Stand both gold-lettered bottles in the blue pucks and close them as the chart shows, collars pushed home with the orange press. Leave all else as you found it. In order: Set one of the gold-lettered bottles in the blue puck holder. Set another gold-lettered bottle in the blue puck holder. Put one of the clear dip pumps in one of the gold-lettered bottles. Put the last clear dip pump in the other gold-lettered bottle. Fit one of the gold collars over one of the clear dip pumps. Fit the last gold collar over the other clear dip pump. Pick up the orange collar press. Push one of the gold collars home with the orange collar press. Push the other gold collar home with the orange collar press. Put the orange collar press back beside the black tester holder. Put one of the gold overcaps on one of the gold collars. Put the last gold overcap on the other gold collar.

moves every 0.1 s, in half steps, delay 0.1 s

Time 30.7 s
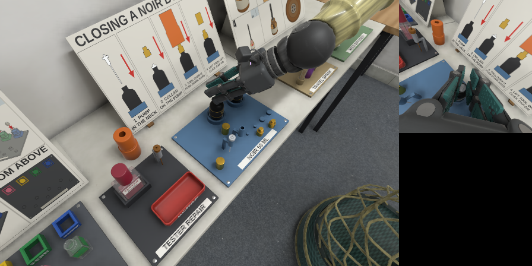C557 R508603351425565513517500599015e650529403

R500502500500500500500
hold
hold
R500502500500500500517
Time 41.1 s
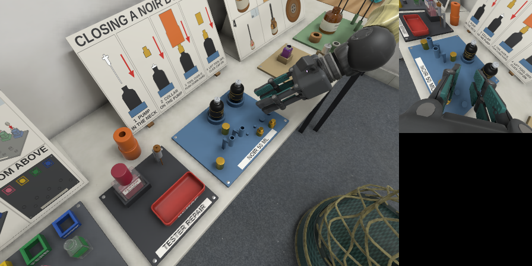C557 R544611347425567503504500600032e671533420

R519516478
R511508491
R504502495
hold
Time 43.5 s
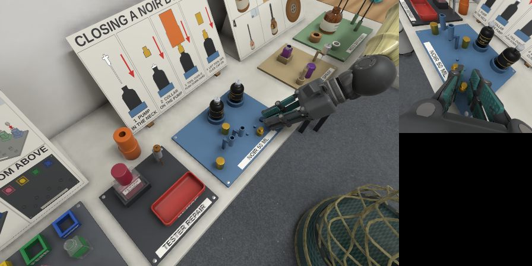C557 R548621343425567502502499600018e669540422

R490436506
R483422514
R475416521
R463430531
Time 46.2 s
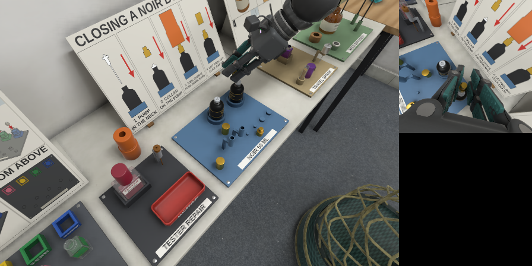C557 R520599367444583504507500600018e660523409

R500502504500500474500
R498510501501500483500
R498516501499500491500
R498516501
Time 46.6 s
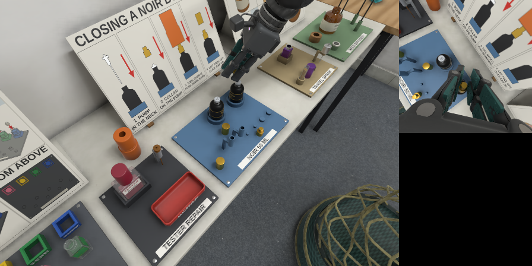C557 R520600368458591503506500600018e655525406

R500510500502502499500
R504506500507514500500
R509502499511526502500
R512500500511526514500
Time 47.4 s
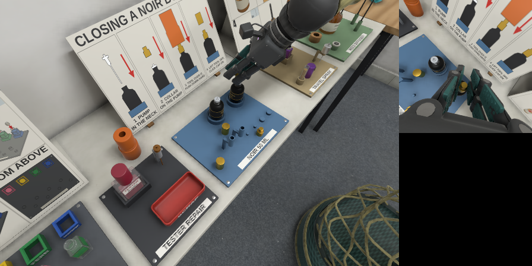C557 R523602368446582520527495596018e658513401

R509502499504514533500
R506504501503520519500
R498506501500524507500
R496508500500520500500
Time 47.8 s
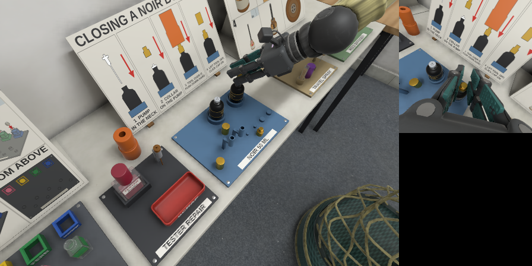C557 R525602368432566530540500591018e659511400

R497512499502514499500
hold
hold
R497510499499500498500
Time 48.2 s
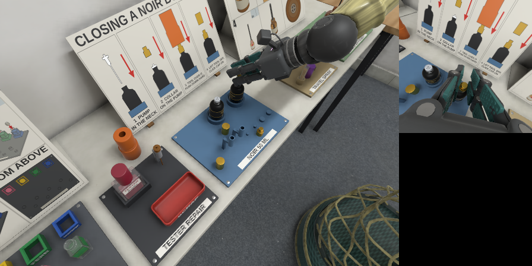C557 R524603368434566536548500588018e657511398

hold
R497508499
R497508499498500497500
R496506500497500495500
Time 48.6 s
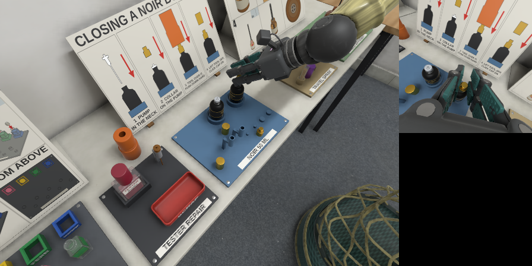C557 R524603368434566536548500588018e657511398

R494504502496500490500
R493502504495500489500
R493500504495500489500
R495498503496500490500
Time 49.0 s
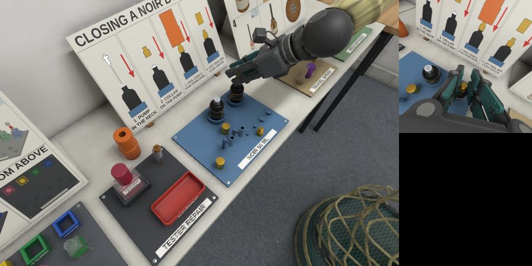C557 R524603368438571534548500587018e656511397

R495500503495500489500
R492502503489500483500
R496502500488492484500
R502500496491476494500
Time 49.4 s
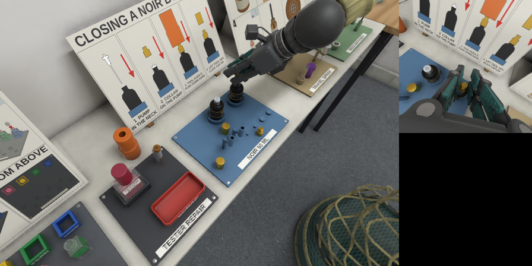C557 R522603369447579529548500588018e655513398

R508500495497468507500
R510498496505468518500
R507500496509470525500
R507500493510472527500
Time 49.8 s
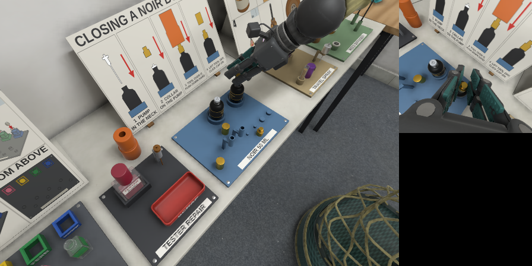C557 R523603368436575517527502596018e663516406

R505502497507474519500
R502504499504476510500
R497506499499482503500
hold
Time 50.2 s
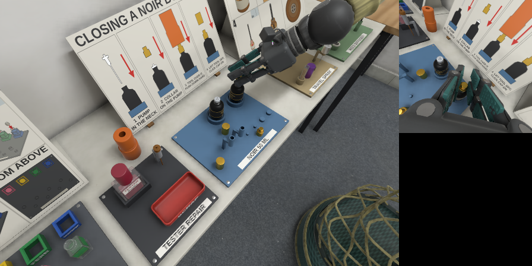C557 R524604367426567507509500600018e667519412

R498500501500498500500
R500500500
hold
R500500500500500500512
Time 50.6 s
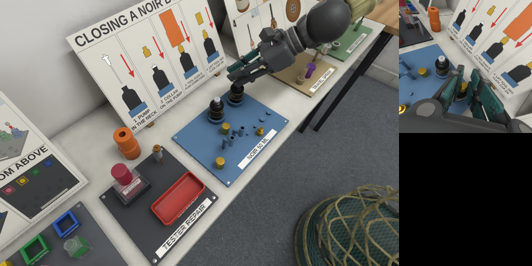C557 R524604368426567505507500600018e667519412

hold
R500500500
hold
hold
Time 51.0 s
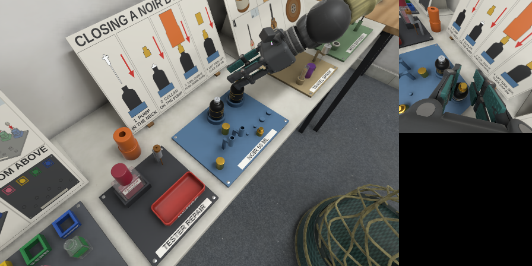C557 R524604368426567505507500600030e667519412

hold
R500484500
R502468499
R505462492500502500500
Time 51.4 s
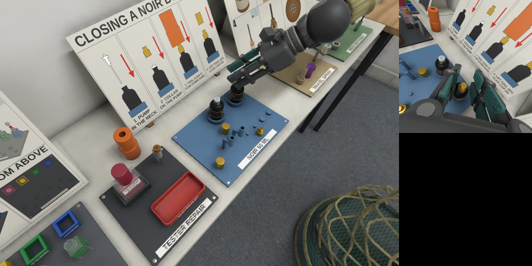C557 R524602368426567505507500600030e668517411

R509466480500506500503e503468482
R516478461500514500500
R524492442500520500507
R534500424501526502500
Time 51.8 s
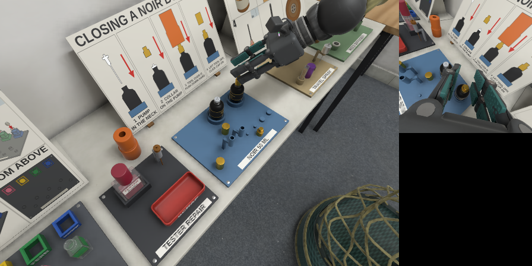C557 R526596363426567509512500599033e668512408

R538504414501530502503
R535516418501528502500
R532534427502522499500
R525556446502514499500
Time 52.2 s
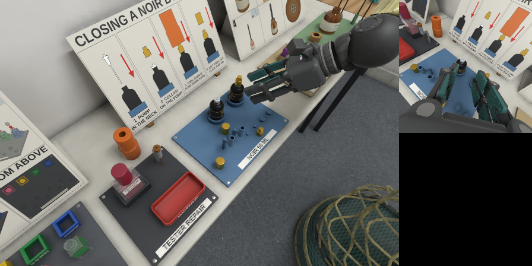C557 R534597346428565524532500595040e661509400

R517570463500508500500
R511566476
R506548487500502500500
R503528493
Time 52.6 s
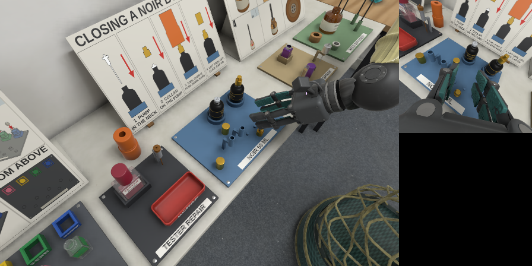C557 R538610337430566529539500592040e651515396

R502516496
hold
hold
hold
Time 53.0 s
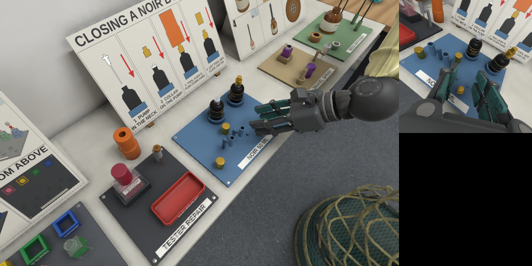C557 R538615337431565530539500592040e649517396

hold
hold
R500512500e495502496
R502524499500500500491
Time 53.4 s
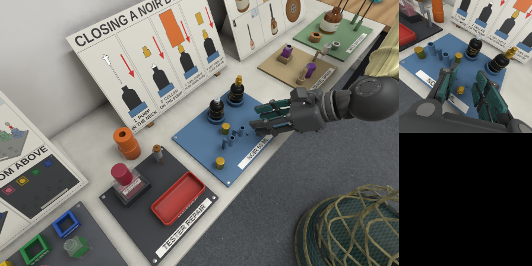C557 R538615336431565530539500592040e649517396

R499530498
R500528500500500500489
R500520500
R502512499
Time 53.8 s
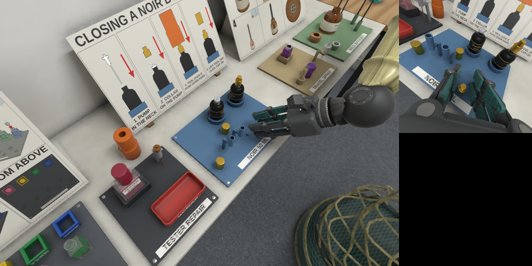C557 R538621337431566530539500592029e647521396

hold
hold
R500500500500500500484
hold
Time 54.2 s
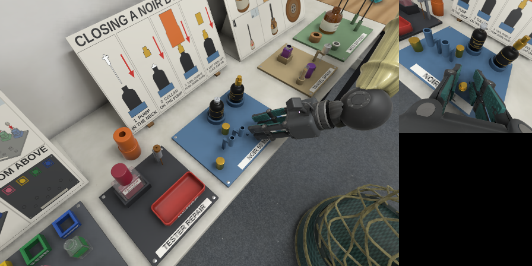C557 R538622336431565530539499592025e647522396

hold
hold
hold
hold
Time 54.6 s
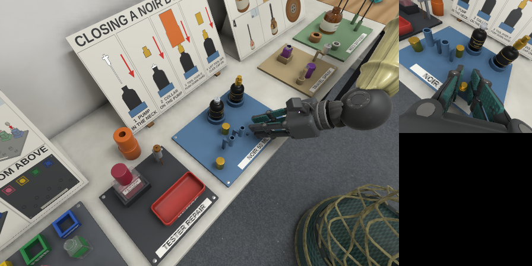C557 R538622337431565530539499592018e647522396

R500488500
R499474498
R500460500
R500454500
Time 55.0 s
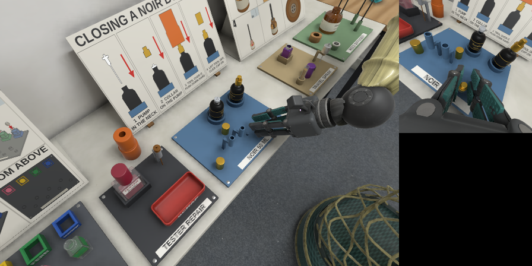C557 R538619336431565530539500592018e647520396

R500458500
R500468500
R500482500
R500490500
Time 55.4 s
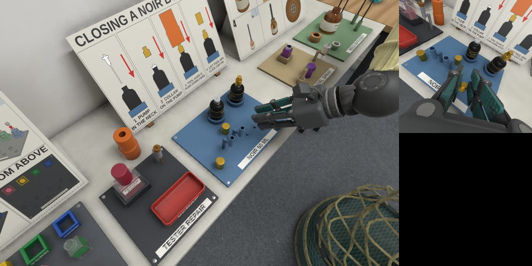C557 R538611336431566530539500592018e651515396

hold
R500498500
hold
hold
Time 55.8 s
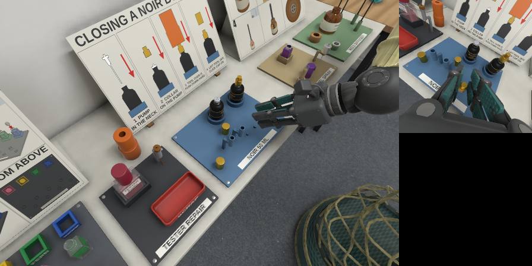C557 R538609336431566530539500592018e651514396

R497498499
R483492504
R460480511502498499500
R437466521e492510498
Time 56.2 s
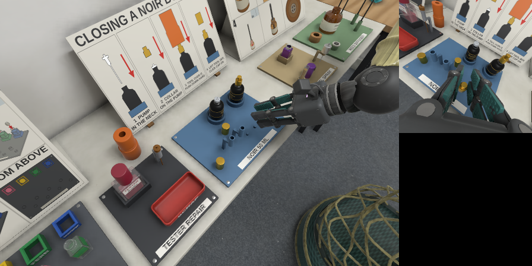C557 R537609337431565530539500592018e651514395

R418454528500498500500e488520503
R409446537e488522503
R410440541501496502500e487522501
R419444540499496503500e488522503
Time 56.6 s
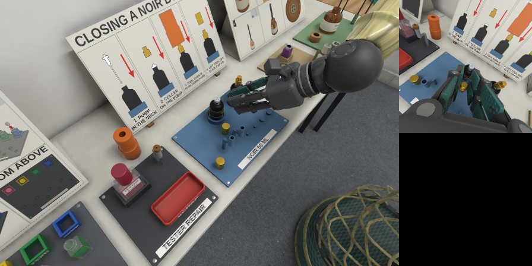C557 R518598344431566529538499593018e647518395

R433450536e489518502
R452462529499498503500e493512500
R475480516e497510502
R490490506e499504503
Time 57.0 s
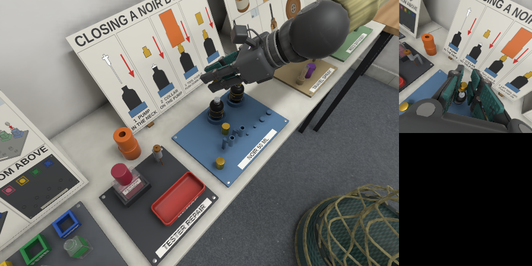C557 R505589351430566527536500593018e646521395

R498498501
hold
hold
R500514500
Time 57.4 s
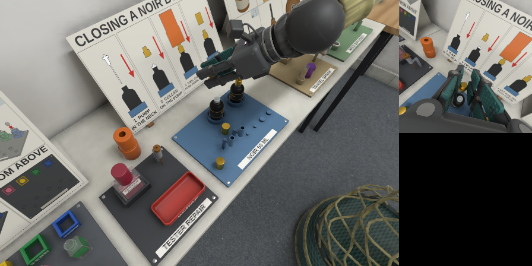C557 R504588351430565527536500593018e645521395

R500530500
R500542500
R503542501
R502530499
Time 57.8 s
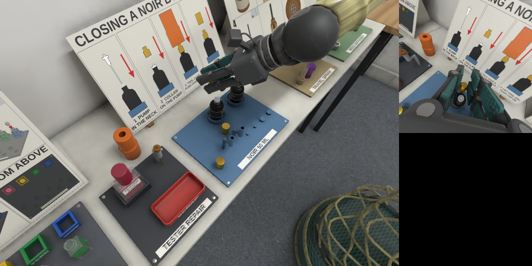C557 R504595351430565527536500593018e644525395

R500514500
R500504500
hold
R500500500
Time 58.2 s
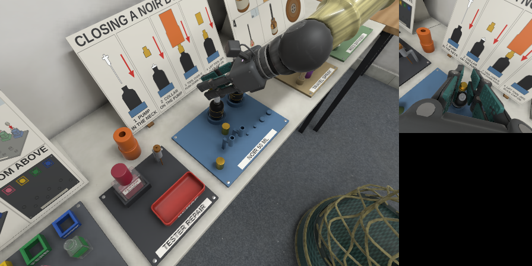C557 R504598351430565527536500593018e643526396

hold
hold
R501500502498500494500
R501500502495500489500
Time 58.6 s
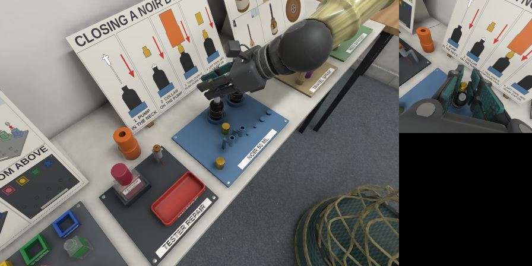C557 R504598351430566527536499593018e643526395

R501502502493500481500
R500502504490500473500
R500502504489500469500
R500502504488500467500
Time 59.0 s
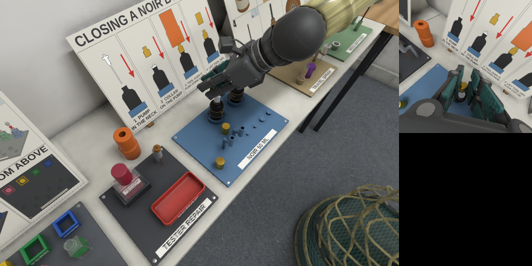C557 R505598352442578523536499593018e641527394

R502502503489500471500
R502504503489500476500
R499510503495500484500
R498516501497500492500
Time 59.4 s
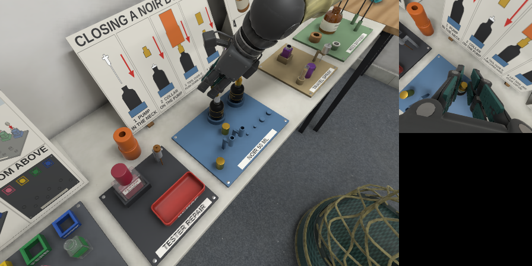C557 R505599353458590516536500593018e637532392

R498514501
R501508502500498500500
R505504497495486503500
R508502495490474506500
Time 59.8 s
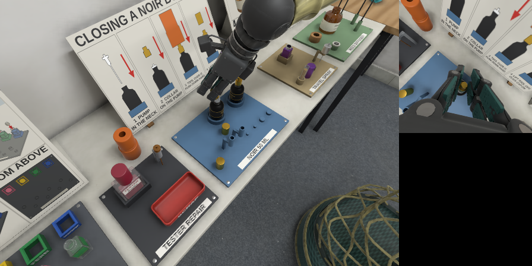C557 R505602353460590514534500594018e638534393

R511498498495476518500
R512498497503482531500
R512496492508486535500
R511498495511486536500
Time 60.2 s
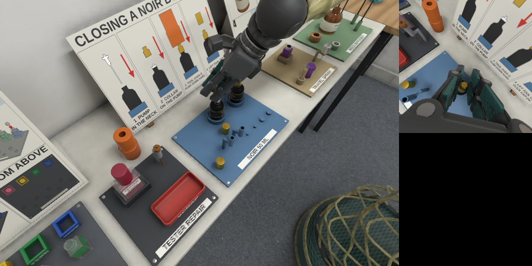C557 R507602352447585506519505598018e644536401

R510500496511486536500
R510502496509484532500
R505502497506480520500
R499506498502476506500
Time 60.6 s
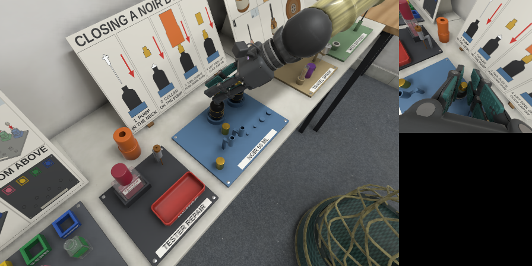C557 R509602351427568505508500600018e652535408

R497508499500480500500
R498508501500488500500
R500504500498494501500
hold
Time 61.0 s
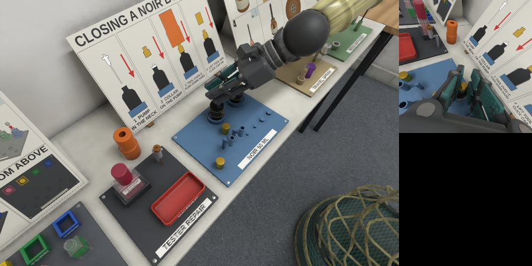C557 R508604351425565495493499600018e654538411

hold
R500500500502500499512
hold
R500500500500500500500
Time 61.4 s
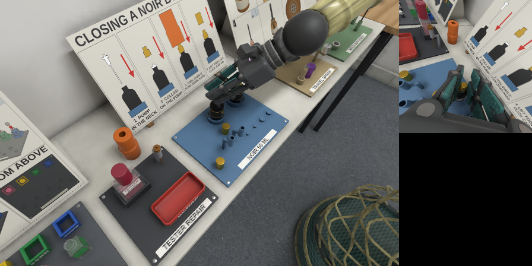C557 R508604351425566495493499600030e654538411

hold
hold
hold
R502486499
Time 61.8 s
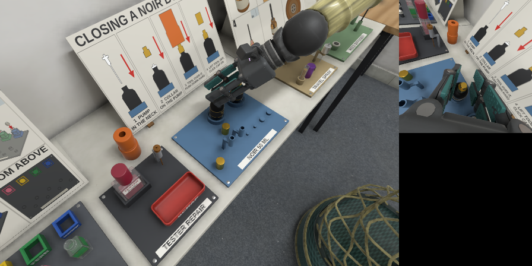C557 R508604351425565495493500600031e654538411

R502470499
R500452500
R500444500
R500448500
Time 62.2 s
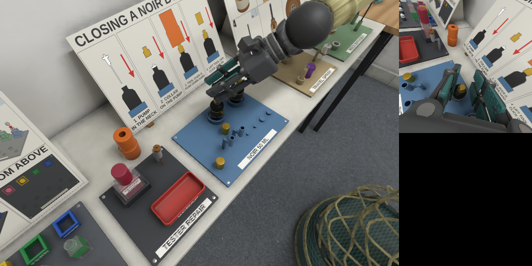C557 R508596351425565495493500600031e656532410

R500460500
R500476500
R498486501
R499494498
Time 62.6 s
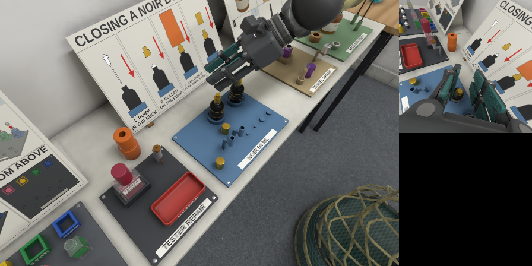C557 R509589351425566495493500600031e657529409

R499498498
hold
hold
R486502493500500500503
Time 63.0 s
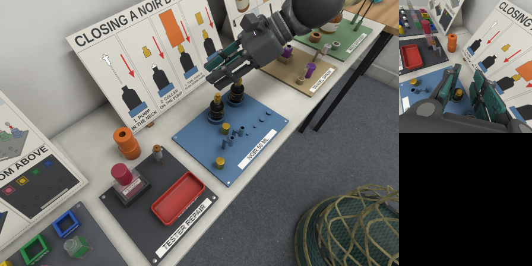C557 R508588351425566495493500600031e657529409

R467504486500502500509
R445510473501504497500
R425512465501504497507
R414514458501504497500
